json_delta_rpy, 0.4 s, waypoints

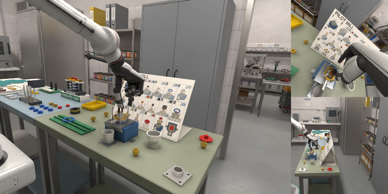R 548 -152 154, 0 -1 -100, 100 2 0, 28, tips 12 31 176, 22 99 178, 9 62 106, -14 57 94, -30 55 85. Base. Camera 3 -630 371, 80 55 -25, 57 -82 5

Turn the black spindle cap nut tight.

{"arm": {"position": {"x": 11.4, "y": 21.6, "z": 5.6}, "rotation": {"roll": 0.4, "pitch": 0.2, "yaw": -0.3}, "grip": 0.17, "thumb": {"thumb_x": 14.5, "thumb_y": 5.2, "thumb_z": 0.4}, "index": {"index_x": -0.2, "index_y": 0.2, "index_z": 0.0}, "middle": {"middle_x": -0.1, "middle_y": 0.4, "middle_z": -0.1}, "ring": {"ring_x": -0.3, "ring_y": 0.7, "ring_z": -0.7}, "little": {"little_x": -0.4, "little_y": 0.1, "little_z": -0.7}}, "base": {"forward": -0.3, "left": 0.2, "turn_left": 0.1}}
